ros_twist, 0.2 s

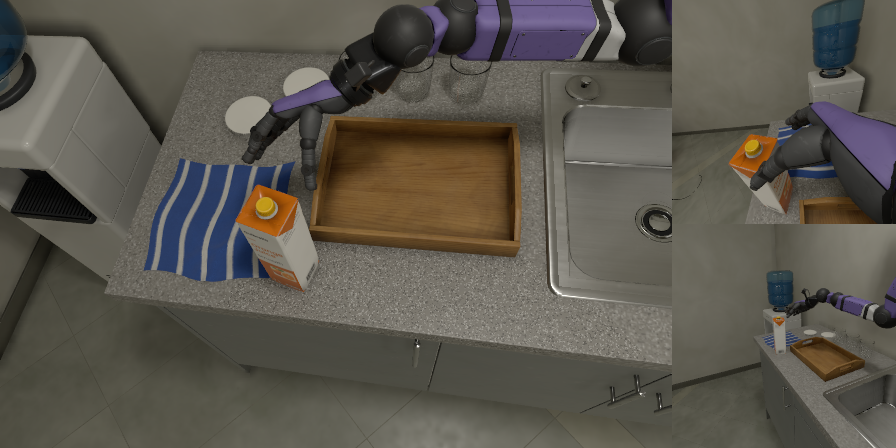R 584 210 1154, 22 72 -66, 96 -28 1, 93, tips 28 1 125, 22 106 118, 4 111 122, -13 109 117, -30 105 96. Base. Camera 396 590 1727, 16 -45 -88, -99 -13 -11

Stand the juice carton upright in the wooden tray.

twist: {linear: {x: 0.000, y: 0.000, z: 0.000}, angular: {x: 0.00, y: 0.00, z: 0.00}}
gripper: {position: 0.093}
thumb: {thumb_x: -0.024, thumb_y: -0.019, thumb_z: -0.005}
index: {index_x: 0.000, index_y: 0.000, index_z: 0.000}
middle: {middle_x: 0.000, middle_y: -0.015, middle_z: 0.000}
ring: {ring_x: 0.003, ring_y: -0.006, ring_z: 0.004}
little: {little_x: 0.000, little_y: 0.000, little_z: 0.000}
cmd_vel: {linear: {x: 0.000, y: 0.000}, angular: {z: 0.00}}
